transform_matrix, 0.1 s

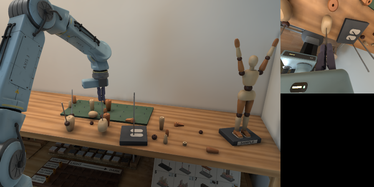R 582 -52 174, -5 -5 -100, 59 -81 1, 3. Camera -297 -430 541, 91 22 -34, 24 -97 2
matrix: 0.804 0.593 -0.050 0.582 0.591 -0.805 -0.046 -0.052 -0.068 0.008 -0.998 0.174; gripper: 0.003

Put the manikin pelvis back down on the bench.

matrix: 0.804 0.592 -0.050 0.582 0.590 -0.806 -0.045 -0.052 -0.067 0.007 -0.998 0.171; gripper: 0.000
